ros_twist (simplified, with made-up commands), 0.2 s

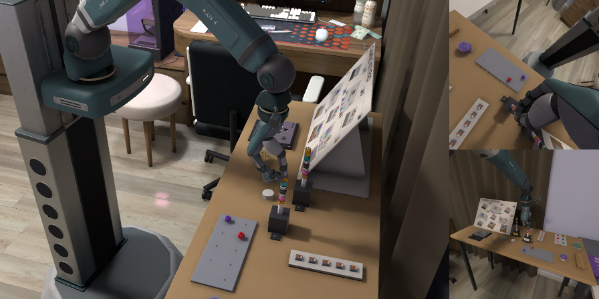R 647 -126 169, 60 1 -80, -80 -1 -60, 0, tips 17 39 123, 23 50 124, 6 57 125. Camera 866 -935 828, -33 74 -58, 91 41 1

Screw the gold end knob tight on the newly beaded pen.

twist: {linear: {x: 0.000, y: -0.002, z: 0.000}, angular: {x: 0.00, y: 0.00, z: 0.00}}
gripper: {position: 0.000}
thumb: {thumb_x: 0.001, thumb_y: -0.012, thumb_z: 0.003}
index: {index_x: 0.000, index_y: 0.015, index_z: 0.002}
middle: {middle_x: 0.001, middle_y: 0.005, middle_z: -0.002}
